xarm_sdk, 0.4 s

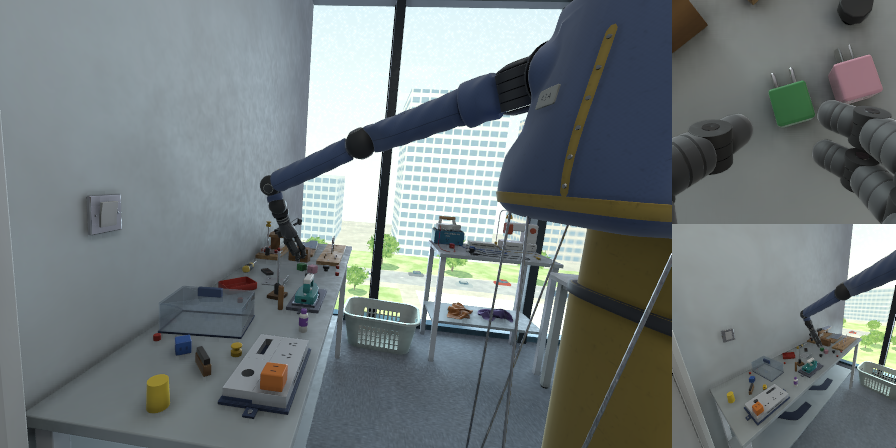R 637 -907 81, -37 -26 -89, -44 89 -8, 44, tips 0 -34 177, 15 33 178, -15 32 178. Base. Camera 700 582 464, -16 -98 -15, -99 15 7
arm.set_servo_cartesian([637.0, -906.5, 80.9, -175.2, -26.2, -155.8])
arm.set_gripper_position(243)
arm.move_thumb(0.0, -33.7, 176.5)
arm.move_index(15.2, 32.6, 178.2)
arm.move_middle(-15.2, 32.1, 177.8)
base.move(0.0, 0.0, 0.0)

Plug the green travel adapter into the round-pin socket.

arm.set_servo_cartesian([632.9, -902.4, 55.2, -175.0, -25.9, -152.7])
arm.set_gripper_position(245)
arm.move_thumb(0.0, -33.8, 176.8)
arm.move_index(15.2, 32.9, 178.2)
arm.move_middle(-15.2, 32.2, 178.2)
base.move(0.0, 0.2, 0.0)
